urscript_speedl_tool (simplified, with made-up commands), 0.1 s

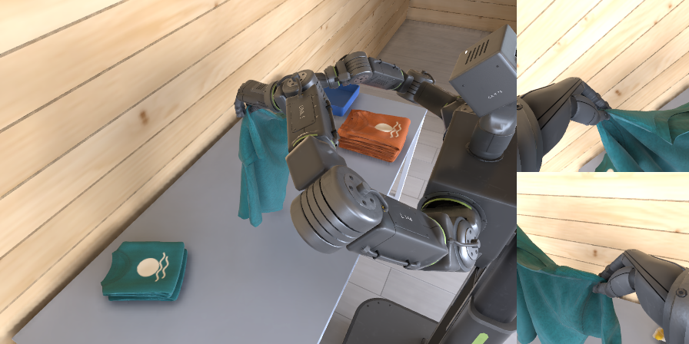R 68 589 920, -59 71 -39, -78 -37 50, 0, tips 13 31 106, 18 42 106, 5 41 106, -10 38 102, -23 40 92. L -48 490 744, -33 88 34, 72 47 -52, 0, tips 10 -35 104, 19 -40 105, 3 -42 107, -11 -38 102, -24 -40 92. Base. Camera 981, -3 68 73, 100 5 0

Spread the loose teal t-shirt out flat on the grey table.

right: speedl(in_tool([0.016, 0.021, -0.058, 0.02, -0.34, -0.26]), a=5)
right: rq_move(255)
right: set_thumb([0.000, 0.000, 0.000])
right: set_index([0.000, 0.000, 0.000])
right: set_middle([0.000, 0.000, 0.000])
right: set_ring([0.000, 0.000, 0.000])
right: set_little([0.000, 0.000, 0.000])
left: speedl(in_tool([-0.022, 0.019, 0.007, -0.07, 0.10, 0.13]), a=5)
left: rq_move(254)
left: set_thumb([0.000, 0.000, 0.000])
left: set_index([0.000, 0.000, 0.000])
left: set_middle([0.000, 0.000, 0.000])
left: set_ring([0.000, 0.000, 0.000])
left: set_little([0.000, 0.000, 0.000])
set_base([0.000, 0.000, 0.00])
